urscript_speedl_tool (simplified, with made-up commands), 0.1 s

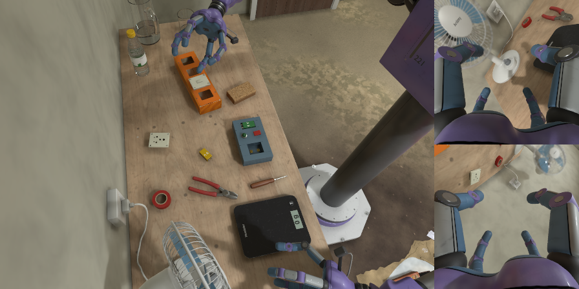R -80 685 747, -41 27 -87, -25 -95 -18, 126, tips 0 -76 179, 70 0 179, 0 70 179, -70 0 179. L 159 817 72, -94 27 23, 24 1 97, 137, tips 0 79 179, 77 0 179, 0 -77 179, -77 0 179. Camera 947, 0 86 50, 100 0 0

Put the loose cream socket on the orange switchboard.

right: speedl(in_tool([-0.047, -0.012, 0.113, -0.95, -0.44, 0.45]), a=5)
right: rq_move(120)
right: set_thumb([0.000, 0.083, -0.007])
right: set_index([-0.109, 0.000, -0.020])
right: set_middle([0.000, -0.109, -0.020])
right: set_ring([0.109, 0.000, -0.020])
left: speedl(in_tool([0.000, 0.000, 0.001, 0.00, 0.00, 0.00]), a=5)
left: rq_move(75)
left: set_thumb([0.000, -0.023, 0.003])
left: set_index([0.000, 0.000, 0.000])
left: set_middle([0.000, 0.000, 0.000])
left: set_ring([0.000, 0.000, 0.000])
